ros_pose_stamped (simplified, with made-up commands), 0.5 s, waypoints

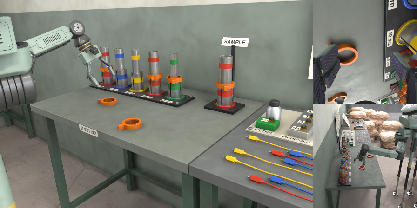R 747 269 90, 23 -36 -90, 94 -16 31, 87. Base. Camera -59 -757 412, 71 62 -34, 65 -76 -5
pose: {position: {x: 0.7472, y: 0.2692, z: 0.0905}, orientation: {x: 0.761, y: 0.610, z: -0.023, w: 0.219}}
gripper: {position: 0.0868}
base: {forward: 0.0000, left: 0.0000, turn_left: 0.000}

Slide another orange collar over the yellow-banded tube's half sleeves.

pose: {position: {x: 0.7085, y: 0.2062, z: 0.0508}, orientation: {x: 0.627, y: 0.699, z: -0.230, w: 0.256}}
base: {forward: 0.0001, left: 0.0000, turn_left: 0.000}
